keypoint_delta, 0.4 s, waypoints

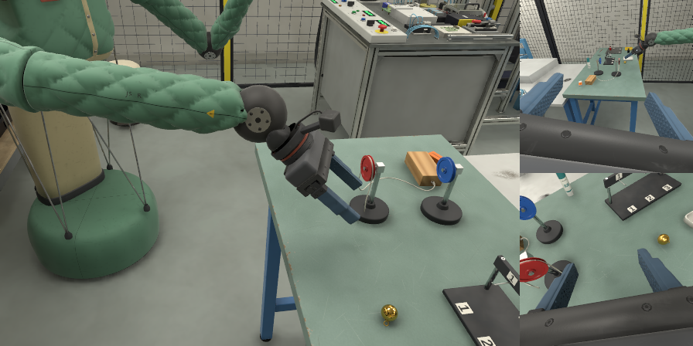R 169 413 516, 77 61 -19, -24 0 -97, 81. L 78 203 1343, 31 7 -95, -92 29 -27, 110. Camera 536, 2 58 81, 100 -4 0

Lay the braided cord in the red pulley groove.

R469465485506501529492502473 L501500500499501500499501500
